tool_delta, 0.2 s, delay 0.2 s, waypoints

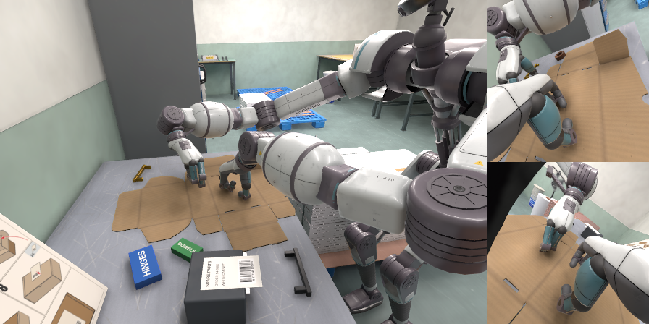R -170 473 778, 9 98 -17, 49 -19 -85, 28, tips 25 24 133, 25 92 135, 9 54 93. L -37 497 751, 0 100 0, 73 0 -68, 15, tips 24 -33 131, 26 -83 132, 9 -54 91. Base. Camera 496, -1 44 90, 100 2 0

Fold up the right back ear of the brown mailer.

R514432470509500502499t499501500i500500500m500500499 L499501512499500498506t500504503i499497503m500500500 B500500500
